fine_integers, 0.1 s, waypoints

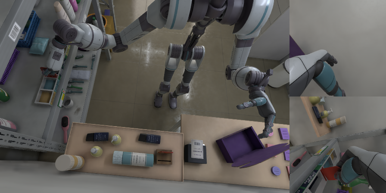R 313 -850 214, 4 -67 -74, 100 4 1, 0, tips 20 48 153, 29 67 154, 5 66 154. L 571 137 376, 61 -78 15, -79 -61 4, 119, tips 21 13 152, 30 -130 154, 6 -130 154. Base. Camera 760 -348 1045, -37 4 -93, -5 100 6
31321,-84977,21382,17459,18127,-6626,0,2044,4832,15260,2875,6683,15407,470,6630,15408,57136,13684,37630,15409,-7102,17524,11900,2138,1349,15195,2992,-12956,15361,577,-13006,15449,0,0,0

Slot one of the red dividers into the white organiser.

31233,-85626,20458,17988,18676,-5797,0,2195,7212,14338,2879,5079,14722,603,5657,14913,57117,13654,37653,15407,-7106,17528,11900,2135,1349,15195,2992,-12955,15362,577,-13005,15450,-9,23,-3
